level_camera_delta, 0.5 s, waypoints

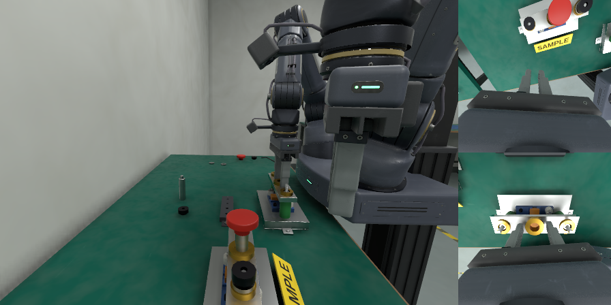R 148 213 577, 0 100 0, -6 0 100, 48. L 115 97 208, 0 100 0, 37 0 93, 15. Base. Camera 314, 0 23 97, 100 -1 0

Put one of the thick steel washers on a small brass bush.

R492466522 L500500500500500500500 B500500500
